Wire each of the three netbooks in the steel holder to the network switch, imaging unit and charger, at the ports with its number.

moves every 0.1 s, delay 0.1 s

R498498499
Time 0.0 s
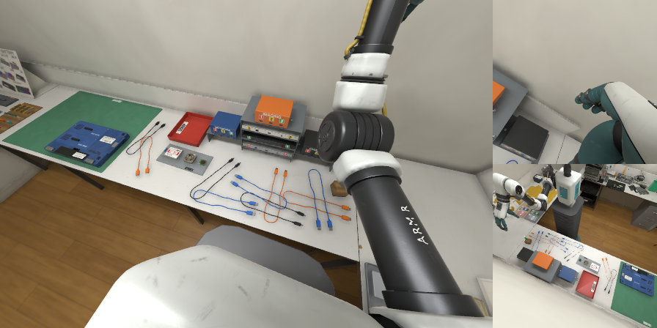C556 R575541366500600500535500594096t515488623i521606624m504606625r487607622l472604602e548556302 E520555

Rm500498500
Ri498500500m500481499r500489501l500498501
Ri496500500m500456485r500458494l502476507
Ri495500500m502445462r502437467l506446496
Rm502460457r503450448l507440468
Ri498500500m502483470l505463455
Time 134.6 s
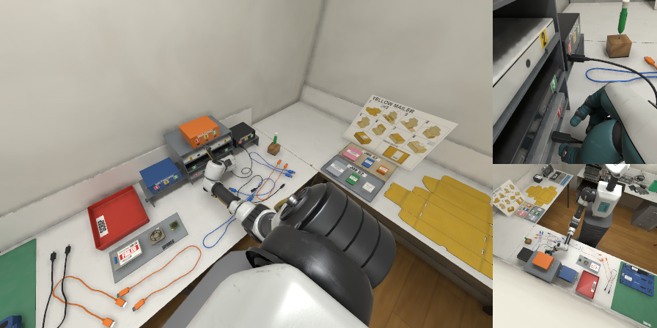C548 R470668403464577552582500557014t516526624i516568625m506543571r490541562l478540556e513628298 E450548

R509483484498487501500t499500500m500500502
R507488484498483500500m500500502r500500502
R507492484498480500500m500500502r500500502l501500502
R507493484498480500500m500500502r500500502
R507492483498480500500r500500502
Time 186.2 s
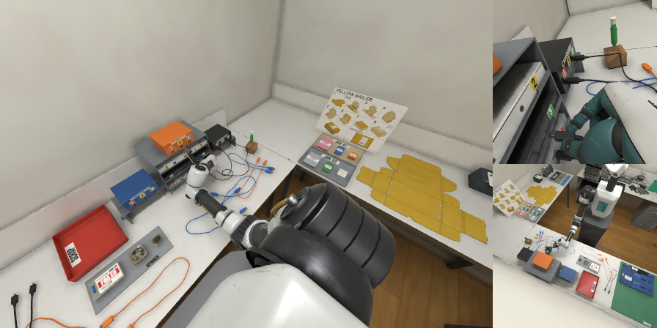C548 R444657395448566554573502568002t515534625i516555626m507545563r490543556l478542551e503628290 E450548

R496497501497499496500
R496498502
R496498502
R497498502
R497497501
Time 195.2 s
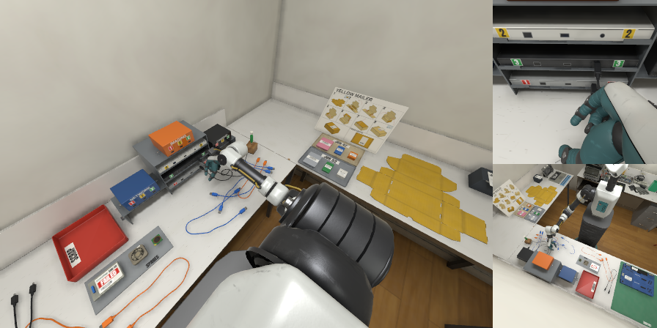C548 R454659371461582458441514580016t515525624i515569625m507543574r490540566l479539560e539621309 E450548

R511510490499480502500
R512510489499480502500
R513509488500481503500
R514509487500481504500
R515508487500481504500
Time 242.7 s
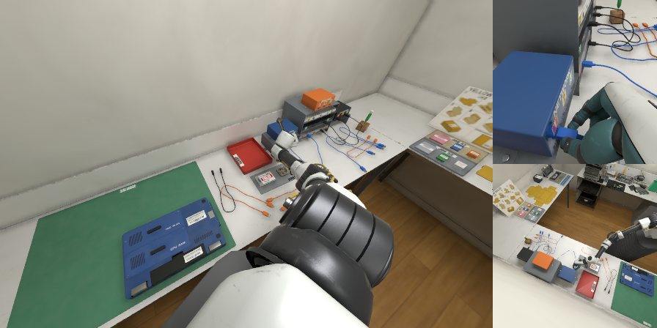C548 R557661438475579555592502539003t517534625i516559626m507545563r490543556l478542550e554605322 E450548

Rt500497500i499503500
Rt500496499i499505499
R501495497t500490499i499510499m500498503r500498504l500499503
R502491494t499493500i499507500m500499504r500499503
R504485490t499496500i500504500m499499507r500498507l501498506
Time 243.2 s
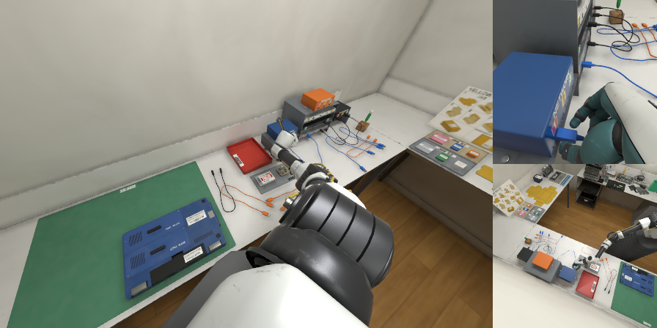C548 R557661438475579555592502539014t516527624i515567625m507544565r490542558l478541552e553605323 E450548

R504481487500499500500t499499500i500501500m499500504l501499503
R498482485498496500500r500500504
R489486485495491499500m500500502r500500502l500500502
R479493484493486499500r500500502
R473497483492484499500m500500502
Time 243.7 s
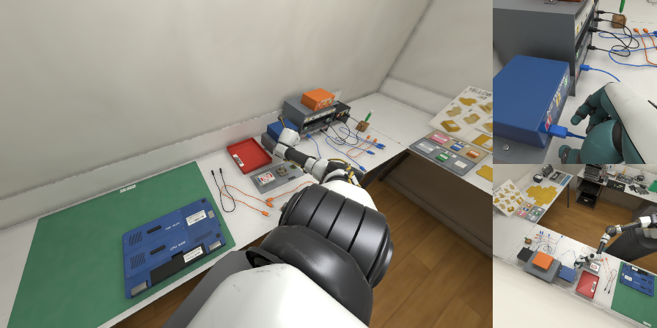C548 R555654432471582550589503546017t515524624i515570625m506543570r490541564l478540557e568598320 E450548

R470500480491482499500m500500502r500500501l500500502
R469499478491482499500m500500502r500500501
R470500477491482499500m500500502l501500501
R471499477492482499500m500500502
R475500479493485499500
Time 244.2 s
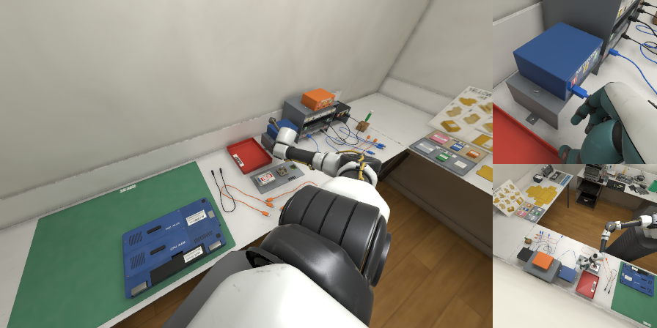C548 R538655420460589524568511572017t515524624i515570625m506543573r490540566l479539559e577587320 E450548

R480499481493488499500
R488499488
hold
hold
R500498499
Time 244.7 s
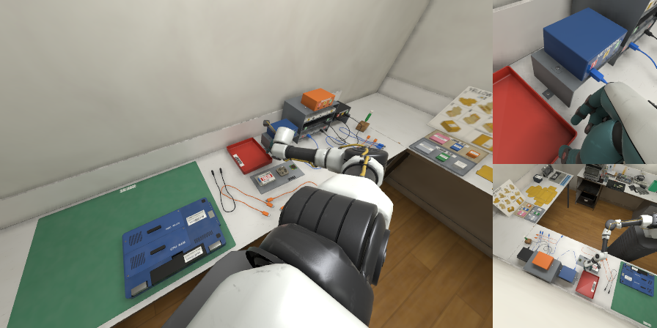C548 R533655414459590514560515578017t515524624i515570625m506543574r490540566l479539559e578583321 E450548

hold
B499495495
B496488486
B494479476
B491472469
B490467464
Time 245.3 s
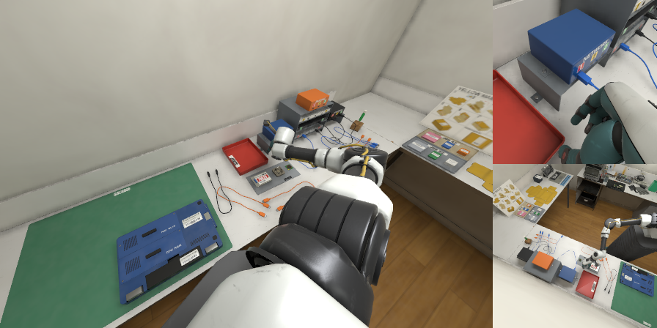C548 R534655415459590515561515578017t515524624i515570625m506543574r490540566l479539559e580584322 E450548

B489466463
B490468464
B491473469
B494480477
B496488486
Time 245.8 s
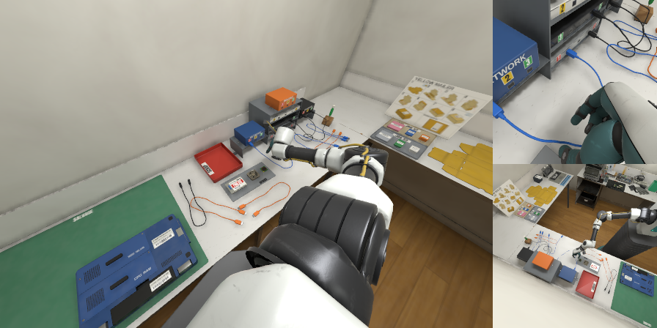C549 R532656414459590514560515578017t515524624i515570625m506543574r490540566l479539559e577583320 E450548

B499494493
B499492491
B499483483
B497474473
B496467466
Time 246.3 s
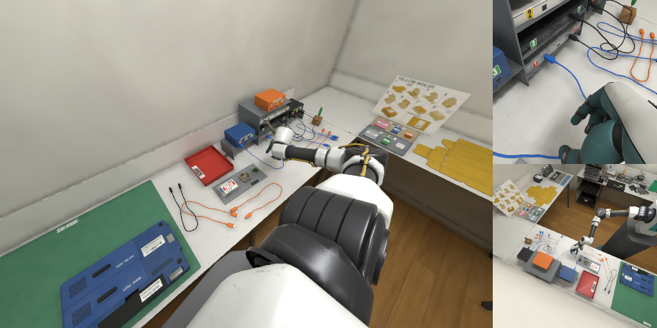C548 R533654415460590515560514578017t515524624i515570625m506543574r490540566l479539559e580583322 E450548

B495464462
B496464462
B497468466
B497475473
B498484482
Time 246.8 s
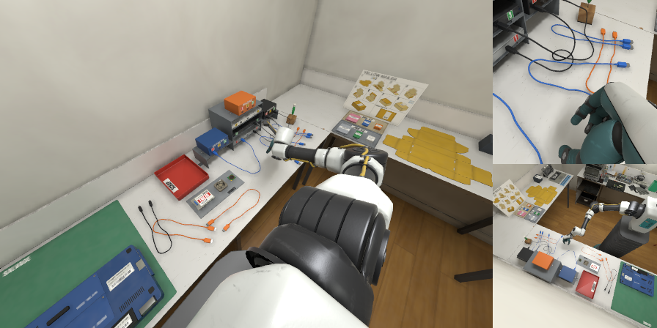C549 R532656414459590514560515578017t515524624i515570625m506543574r490540566l479539559e577583320 E450548

hold
hold
hold
hold
hold
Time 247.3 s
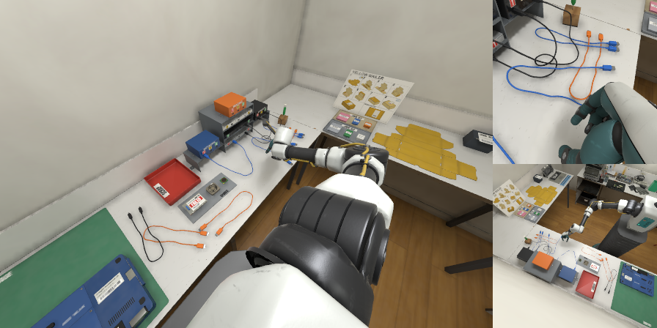C548 R532655414459590515560515578017t515524624i515570625m506543574r490540566l479539559e578583321 E450548

hold
hold
hold
hold
R495502493499497500500
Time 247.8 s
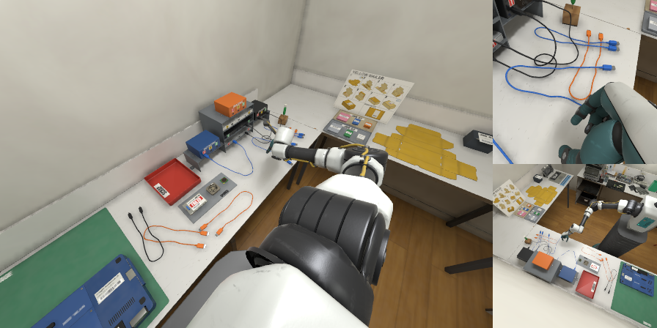C548 R533656414459590514560515578017t515524624i515570625m506543574r490540566l479539559e578583321 E450548

R490508486497493500500
R482514477496488501500
R476516471495484503500
R472515468496482504500
R470512469497481504500
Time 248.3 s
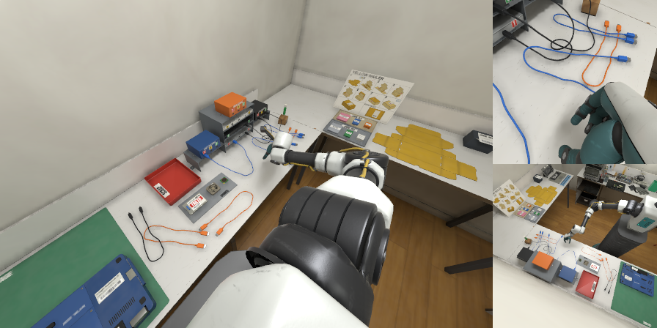C548 R526661406456590503548520585017t515524624i515570625m506543574r490540566l479539559e579585319 E450548

R470508469498481504500
R470505470498481504500
R471502470499481504500
R471500470500481504500
R471499468500481504500
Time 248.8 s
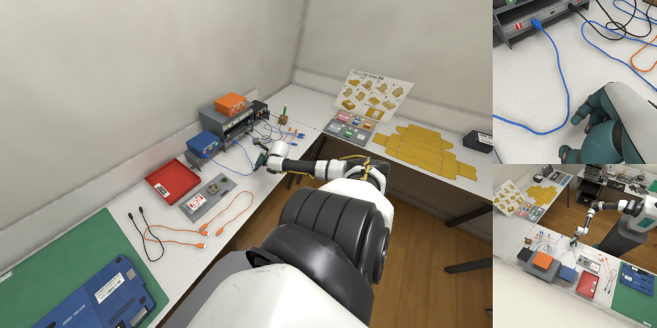C548 R511666390452586485516526595017t515524624i515570625m506543574r490540566l479539559e580589315 E450548

R471498466500481505500
R472498465501482505500
R473498463501482505500
R473498460500481506500
R475498459500481506500
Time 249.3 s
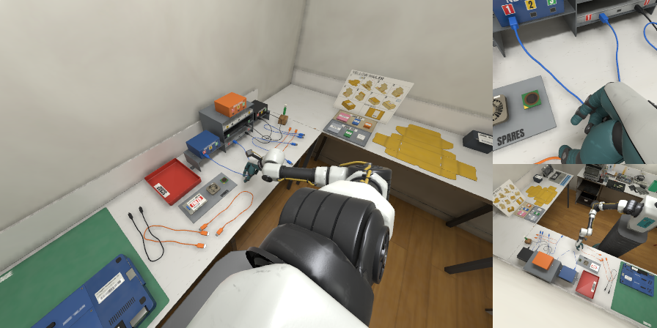C548 R497665373453583470482524595017t515524624i515570625m506543574r490540566l479539559e581591312 E450548

R476499456501482507500
R477500455501482507500
R479500454501482508500
R481499455501482508500
R484500456503483507500
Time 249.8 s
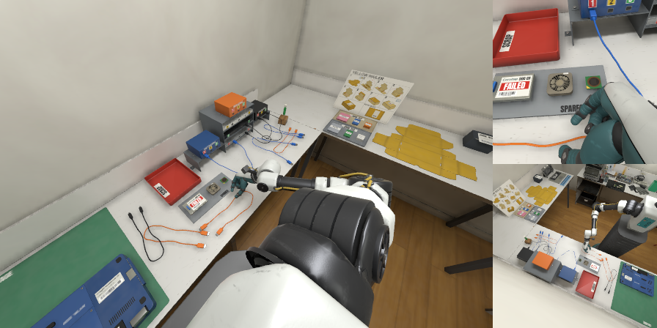C548 R485665350455578456450518584017t515524624i515570625m506543574r490540566l479539559e582597306 E450548

R486501459504483507500
R489504463505483507500
R492507468505483506500
R495510475505486504500
R497513483505489502500
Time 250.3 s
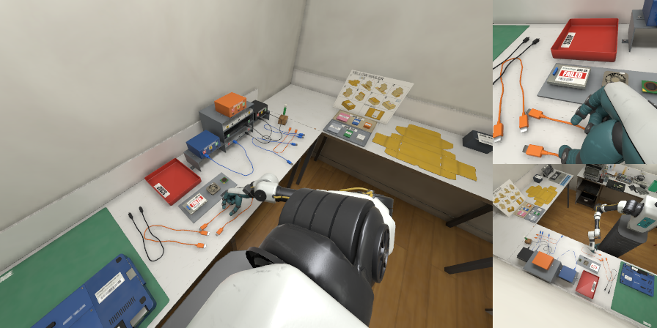C548 R479667330460576449425505566017t515524624i515570625m506543574r490540566l479539559e581604298 E450548

R498514490504493501500
R498512495502496501500
R499507497
hold
hold
